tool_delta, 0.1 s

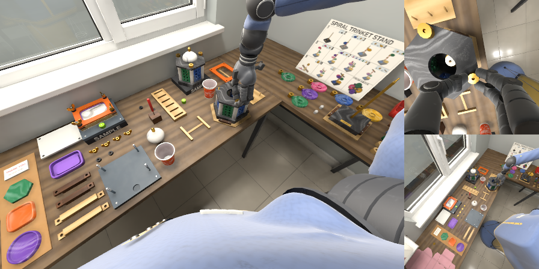R 161 491 524, 0 100 -1, 36 -1 -93, 12, tips 0 -18 177, 15 17 178, -15 17 178. Base. Camera 649, 0 83 56, 100 0 0

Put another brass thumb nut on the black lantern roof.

R501501500500500548488t500510496i500492497m500493497 B500500500
